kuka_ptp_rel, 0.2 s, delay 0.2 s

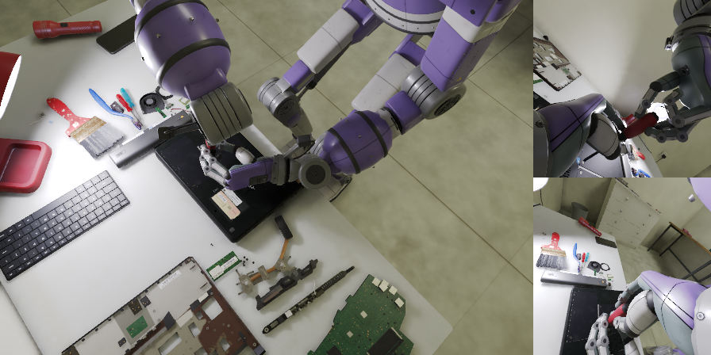R joints 114 4 -104 83 91 -106 -156, 434 -13 158, 3 2 -100, -53 -85 -3, 13, tips 15 34 123, 23 62 125, 6 63 125, -10 38 59. L joints 22 3 -11 85 124 -36 -42, 438 -16 106, 21 -98 -2, -98 -21 -5, 10, tips 16 -30 125, 21 -54 125, 4 -55 125, -10 -35 99. Torso joints 231. Base. Camera 655 340 788, -35 -30 -89, -76 65 8

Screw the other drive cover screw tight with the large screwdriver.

R: PTP_REL {A1 0.02, A2 0.01, A3 0.03, A4 0.05, A5 0.02, A6 -0.03, A7 0.04}
R: GRIP(0.0)
L: GRIP(9.8)
